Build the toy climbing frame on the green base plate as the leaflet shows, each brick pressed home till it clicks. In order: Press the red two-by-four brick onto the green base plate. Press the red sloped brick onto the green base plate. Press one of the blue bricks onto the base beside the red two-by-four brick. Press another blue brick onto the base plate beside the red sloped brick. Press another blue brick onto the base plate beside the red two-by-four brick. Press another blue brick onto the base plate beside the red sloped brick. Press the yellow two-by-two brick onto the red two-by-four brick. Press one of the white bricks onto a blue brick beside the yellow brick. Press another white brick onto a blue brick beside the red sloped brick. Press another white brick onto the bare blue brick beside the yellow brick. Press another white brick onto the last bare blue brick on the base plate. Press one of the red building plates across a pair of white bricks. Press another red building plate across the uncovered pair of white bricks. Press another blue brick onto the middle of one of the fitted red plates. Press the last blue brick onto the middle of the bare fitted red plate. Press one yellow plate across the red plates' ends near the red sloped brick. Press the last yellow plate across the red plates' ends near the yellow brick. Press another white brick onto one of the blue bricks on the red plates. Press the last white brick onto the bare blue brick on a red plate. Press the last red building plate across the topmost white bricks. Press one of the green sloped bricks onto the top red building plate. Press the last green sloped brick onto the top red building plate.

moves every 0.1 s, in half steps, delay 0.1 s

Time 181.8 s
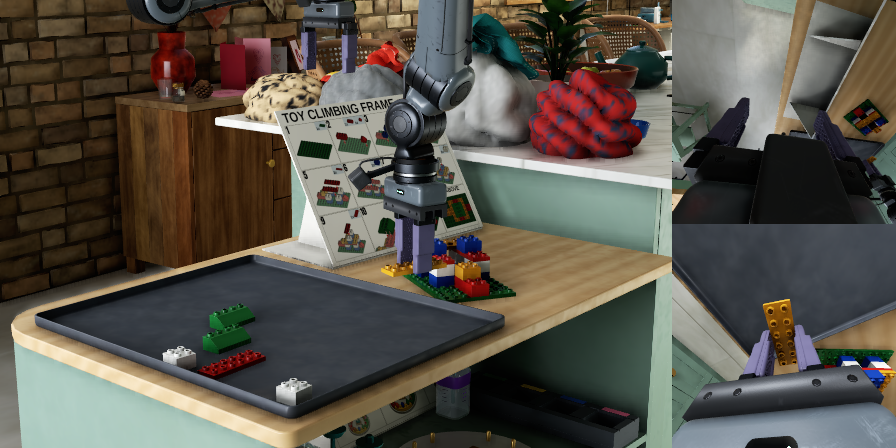C514 R530618656500600500451500587031e533492604 L496562806500600500573500432094e421524758

R544494595500512500500
R544494595500512500500
R544496595500512500500
R544496595498512499500
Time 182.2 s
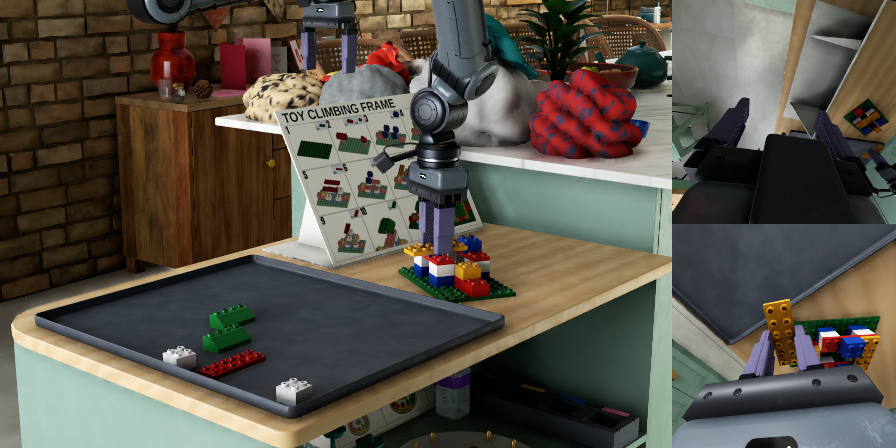C514 R540617677500600500460500592031e533502617 L496562806500600500573500432094e421524758

R544498592499512497500
R540504587501510498500e506528577
R530510566500508500500
R520514542500506500500
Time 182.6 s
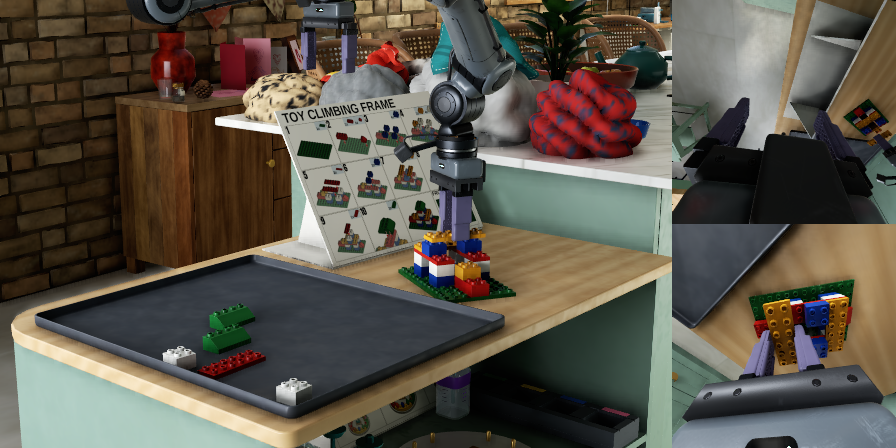C514 R548618696500600500467500594031e534509633 L496562806500600500574500432094e421524758

R508514517
R502508504
R501504498
hold
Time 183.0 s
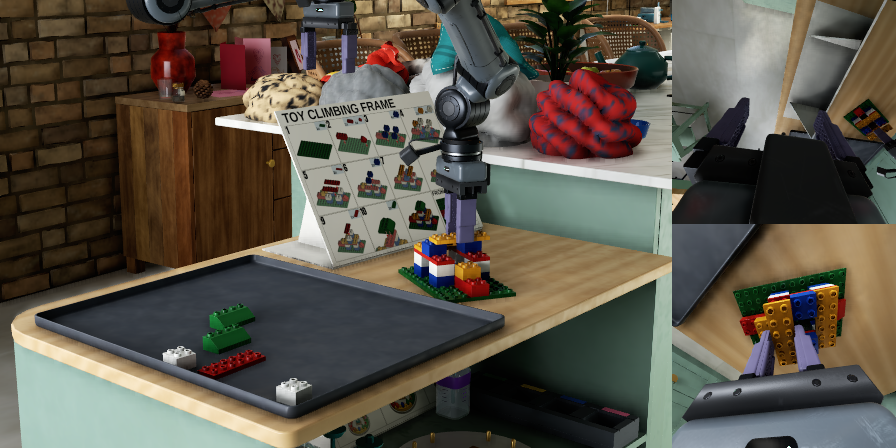C514 R550620699500600500468500595031e534510636 L496562806500600500573500432094e421524758

hold
hold
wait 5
R502508501
R502516501
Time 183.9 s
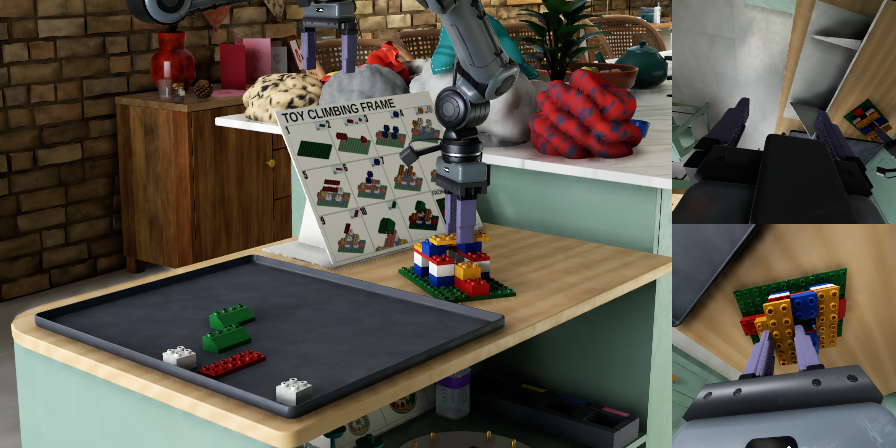C514 R550621698500600500468500595031e534511637 L496562806500600500573500432094e421524758

R501520503
R499520502
R499516502
R500512500
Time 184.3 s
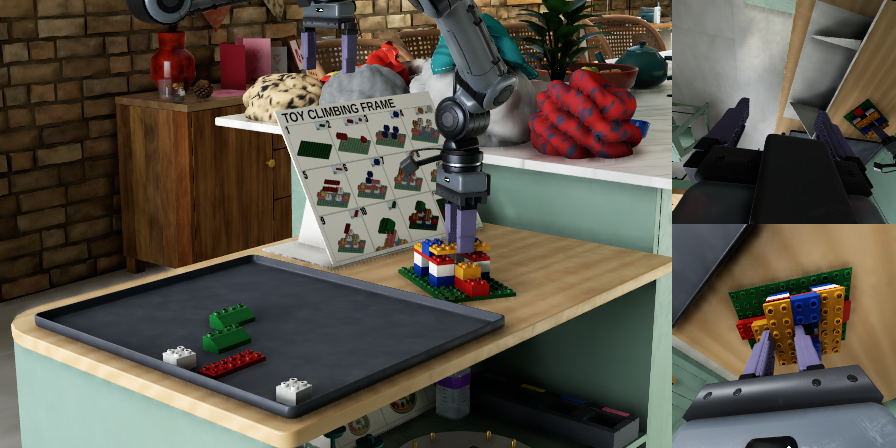C514 R550625699500600500468500595031e532512639 L496562806500600500573500432094e421524758

R502508501
R500506500
R498510499
R498514499
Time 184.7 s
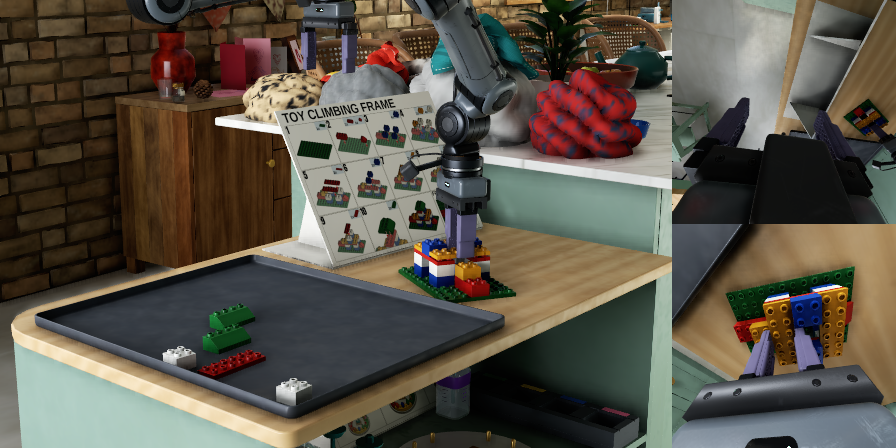C514 R550626699500600500468500595031e532513640 L496562806500600500573500432094e421524758

R497520498
R497526498
hold
hold
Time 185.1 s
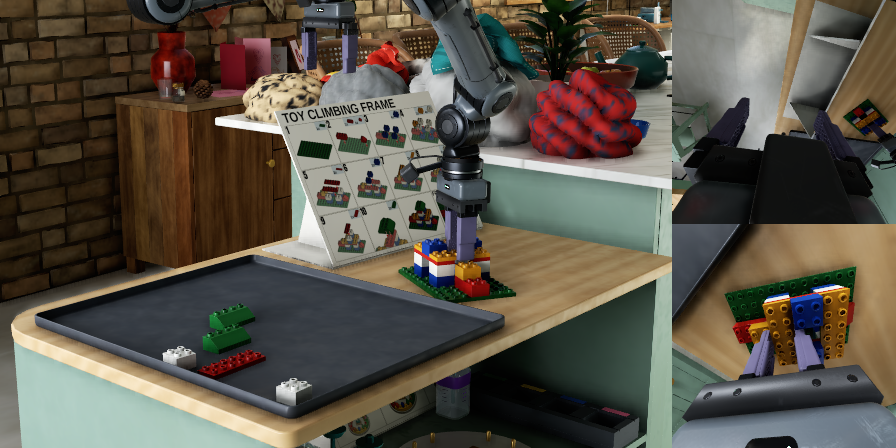C514 R550627699500600500468500595031e531513640 L496562806500600500573500432094e421523758

R497510498
R498502499
R500500500
hold
hold
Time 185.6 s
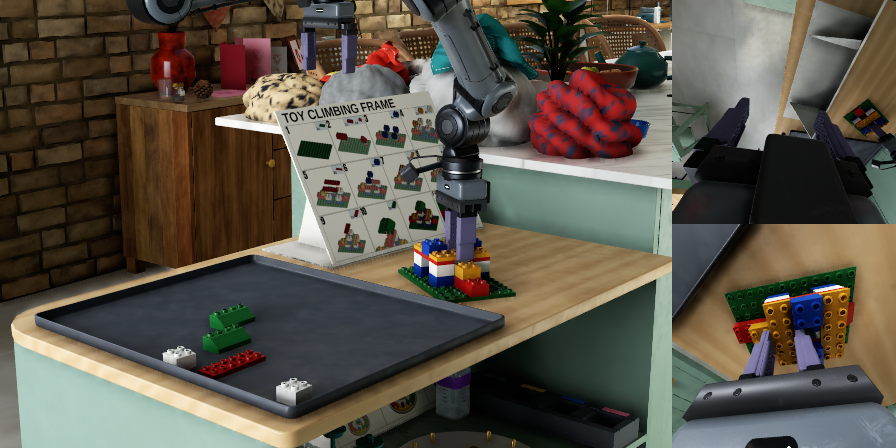C514 R550627699500600500468500595031e532513640 L496562806500600500574500432094e421524758

hold
R500500500500500500517
hold
hold
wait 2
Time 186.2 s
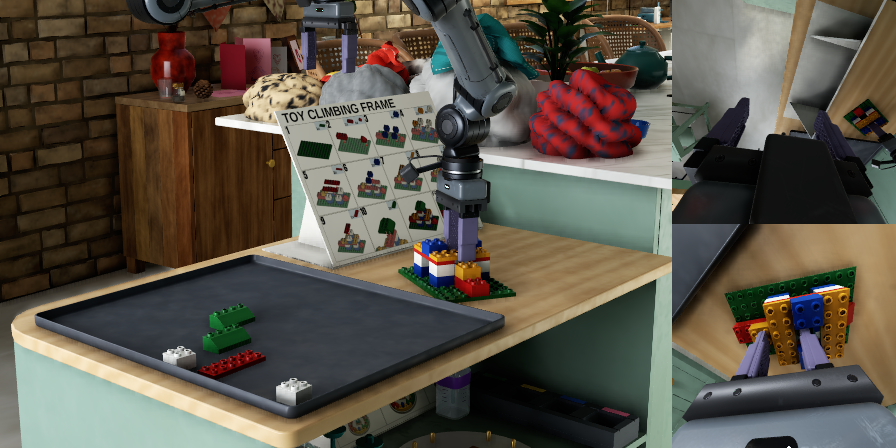C514 R550627699500600500468500595048e532513640 L496562806500600500573500432094e421524758

hold
R501498498
R501484498
R498466499
R488448489
